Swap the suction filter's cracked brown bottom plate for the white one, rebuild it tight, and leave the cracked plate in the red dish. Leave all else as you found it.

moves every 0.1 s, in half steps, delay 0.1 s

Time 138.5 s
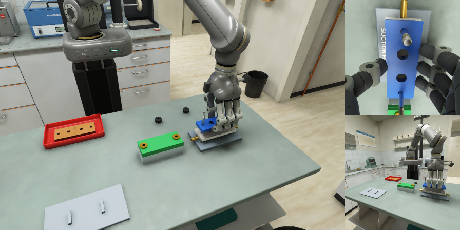C537 R541616396501600497538497407045t500465675i530532678m500533678r470533678e478497457

R498524499
R498514499498500499500
R498510499t500512498i500493499m500494499r500494499
Rt500504500i500498500m500498500r500498500
Rt500499500i500501500m500501500r500501500
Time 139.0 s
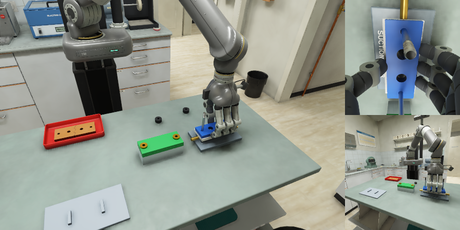C537 R541621396501600496538496407045t500464675i530532678m500533678r470533678e479500456

Rt500498500i500502500m500502500r500502500
Rt500497500i500503500m500503500r500503500
Rt500496500i500504500m500504500r500504500
Rt500492500i500508500m500507500r500507500
Rt500491500
Rt500495500m500505500
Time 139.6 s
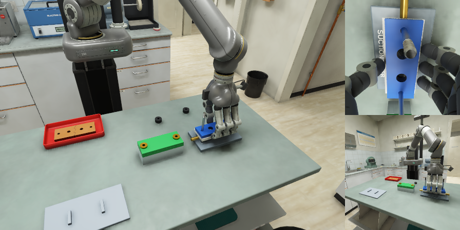C537 R541622396501600496537496407057t500458676i530539678m500539678r470539678e479500456

hold
hold
Rr500501500
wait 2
R498484499
R497466501
R499440502
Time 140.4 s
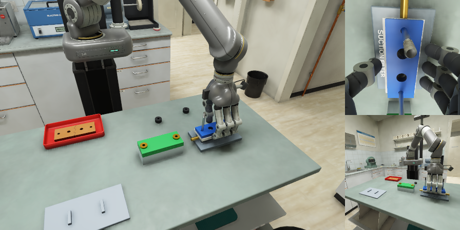C537 R541621396501600496537496407064t500455676i530542678m500542678r470542678e479499456

R500420500
R500408500
R494410499t500496500i500505500m500505500r500505500
R482430492
R465456484502500501500
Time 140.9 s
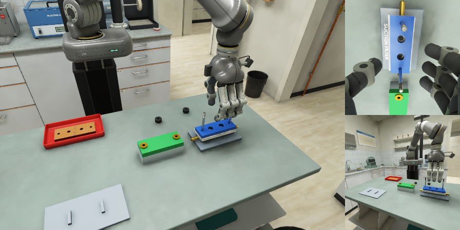C537 R540599396501600496537496407065t500454676i530543678m500543678r470543678e473489460

R441478475
R418492466502500501500
R405498461503500502500
R401500459
R405506461502500501500
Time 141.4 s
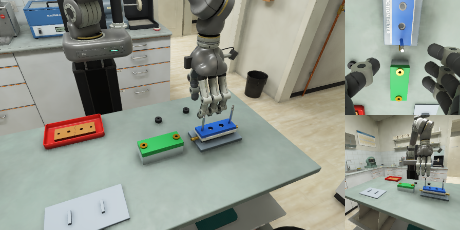C537 R522593389501600497538497407072t500451676i530547678m500547678r470547678e463482458

R412512465502498501500
R429528470503500502500
R447542476
R465542484
R477532491
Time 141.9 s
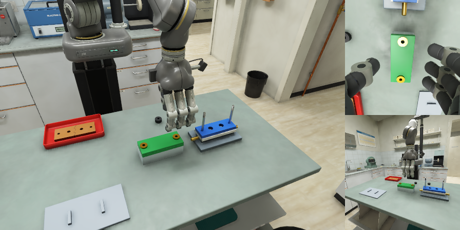C537 R501599380500600500538500407072t500451676i530547678m500547678r470547678e455479452

R489522496e507508495
R496514500e508506498
R500508500e504504500
R498502499500500500500
hold
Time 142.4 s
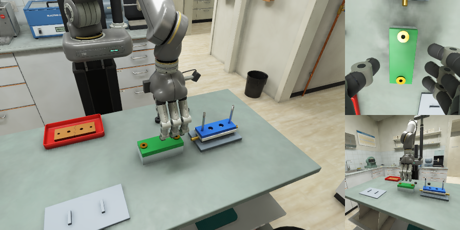C537 R498605378500600500538500407072t500451676i530547678m500547678r470547678e456481450

hold
R494508499
R487516495
R478528490
R477540489
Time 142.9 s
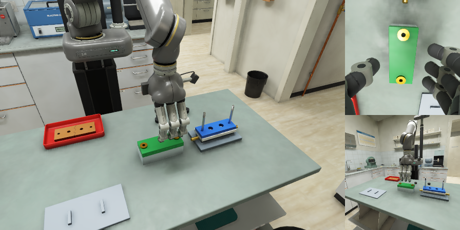C537 R496606378500600500538500407072t500451676i530547678m500547678r470547678e456482449

R483554493
R495564497
R500562500
R500552500
R499536502
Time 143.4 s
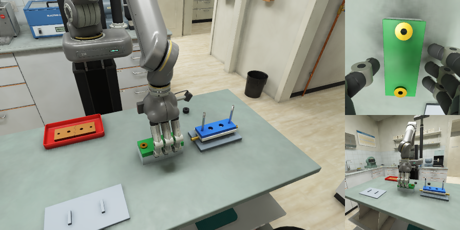C537 R493621376500600500538500407072t500451676i530547678m500547678r470547678e458488443

R500526500t500504500i500496500m500496500r500496500
R500518500t500511500i500489500m500489500r500489500
R498512499t500509499i500496499m500496500r500496500
Rt500502500i500498500m500498500r500498500
Rt500501500i500499500m500499500r500499500
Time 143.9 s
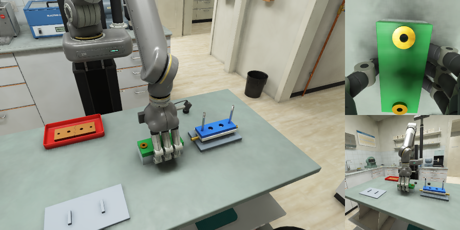C537 R493629376500600500538500407059t500458676i530540678m500540678r470540678e460492441

Rt500513498i500492499m500492499r500492499
Rt500527493i500485497m500485497r500485497
Rt500534489i500481496m500482496r500482496
Rt500527492i500486497m500486497r500486497
Rt500522494i500486498m500487498
R502488501t500517496i500489498m500490498r500489498
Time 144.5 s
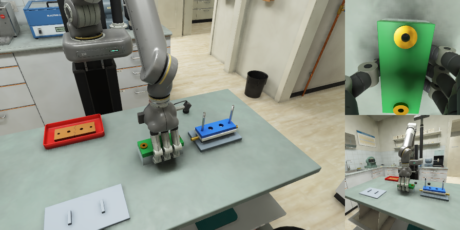C537 R493629376500600500538500407052t500462675i530537678m500538677r470538678e460492440

R502474501t500516497i500490499m500490499r500490499
R503454502t500515497m500491499r500491499
R505438503t500515497i500491499
R511426504t500514497m500492499r500492499
R517420507t500513497i500493499m500493499r500493499
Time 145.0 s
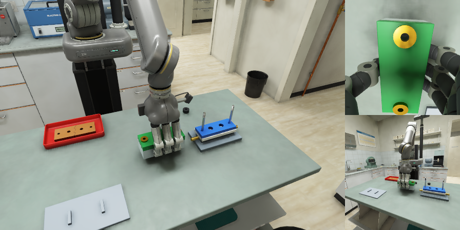C537 R494620377500600500538500407053t500461676i530537678m500537678r470537678e458487444

R524418510
R530420513t500512498m500494499
R533428515t500511498r500494499
R539436516i500493499
R546450517i500494499
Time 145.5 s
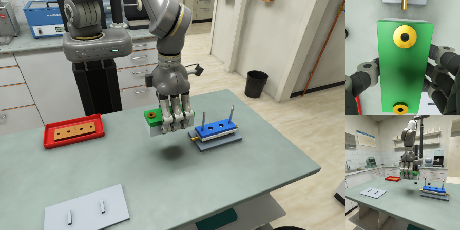C537 R501599380500600500538500407053t500461676i530537678m500537678r470537678e455479452

R550468522t500511498
R558484524
R567494528
R572498531
R576498533
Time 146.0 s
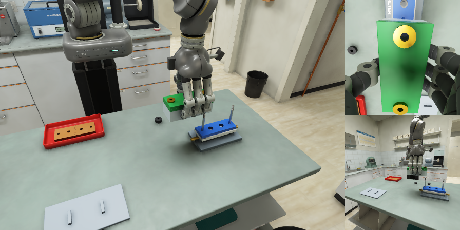C537 R516591386500600500538500407053t500461676i530537678m500537678r470537678e460480456

R576498533e540524514
R572498531
R563498527
R551498520
R534504513
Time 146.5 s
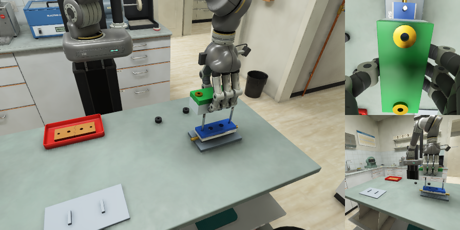C537 R536591394499600500538500407053t500461676i530537678m500537678r470537678e470487459

R518512508
R507512504
R502508501
hold
hold
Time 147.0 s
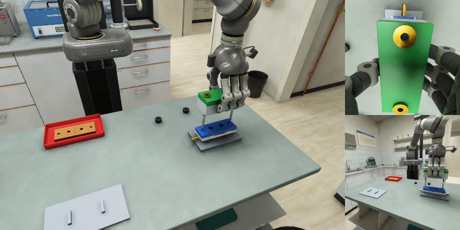C537 R541594396500600500538500407053t500461676i530537678m500537678r470537678e473490459

R500498500
hold
hold
R497500501
R497504501501500498500
R498506499
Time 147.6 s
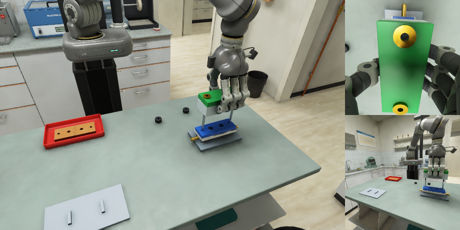C537 R541595396500600500538500407053t500461676i530537678m500537678r470537678e473490459

R498508499
R500512500
R499514502
R499512502
R500510500
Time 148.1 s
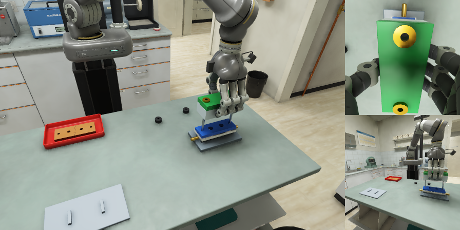C537 R541598396501600500538500407053t500461676i530537678m500537678r470537678e474491458

R500506500
R500504500
R498502499
R498502499
R499502502
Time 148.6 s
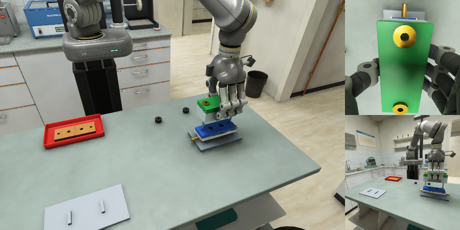C537 R541601396501600500538500407053t500461676i530537678m500537678r470537678e474492458

R499502502
hold
hold
hold
R500504500
R500512500
